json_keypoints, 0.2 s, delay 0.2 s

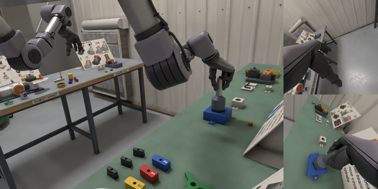R 469 -489 146, 0 0 -100, 62 -79 0, 15, tips 14 32 124, 22 63 125, 5 62 125, -12 43 56, -28 39 51. L 573 245 294, 0 0 -100, -100 0 0, 96, tips 15 12 123, 26 -105 124, 5 -106 125, -16 -106 122, -40 -102 103. Base. Camera -405 -444 455, 88 30 -36, 29 -95 -8
{"right": {"points": [468.7, -489.4, 265.9, 458.1, -474.9, 145.9, 480.0, -502.9, 145.9], "thumb": [14.1, 31.9, 123.8], "index": [21.9, 62.8, 125.2], "middle": [5.0, 62.1, 125.0], "ring": [-11.7, 42.5, 55.9], "little": [-27.6, 39.4, 51.5]}, "left": {"points": [573.1, 244.8, 413.5, 515.1, 244.9, 293.5, 631.1, 245.0, 293.5], "thumb": [15.0, 12.0, 123.1], "index": [25.9, -105.4, 124.4], "middle": [5.0, -106.2, 125.3], "ring": [-16.1, -106.3, 121.7], "little": [-39.7, -102.0, 103.2]}, "base": [0.0, 0.0, 0.000]}

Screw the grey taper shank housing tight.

{"right": {"points": [472.5, -490.1, 265.9, 474.3, -479.9, 145.9, 470.2, -500.3, 145.9], "thumb": [20.3, 66.7, 106.9], "index": [20.4, 44.6, 117.6], "middle": [5.0, 44.6, 116.4], "ring": [-11.6, 42.3, 56.1], "little": [-27.2, 38.7, 52.0]}, "left": {"points": [573.6, 244.5, 413.7, 515.7, 244.4, 293.7, 631.7, 244.5, 293.7]}}
